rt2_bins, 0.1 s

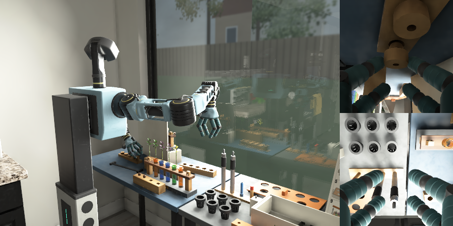R 383 -418 340, 0 1 -100, 0 100 1, 28, tips 18 -23 131, 19 22 131, -19 22 131, -19 -22 131. L 469 250 59, 14 -65 -74, 98 22 0, 24, tips 19 19 131, 19 -21 131, -19 -15 130, -19 15 130. Base. Camera -636 -1184 673, 69 70 -18, 71 -71 -2

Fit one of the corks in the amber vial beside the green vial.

0 128 128 128 128 128 128 190 128 128 128 128 128 128 128 128 128 128 128 128 127 127 146 128 128 128 235 128 128 128 128 128 128 128 128 128 128 128 128 128 128 128
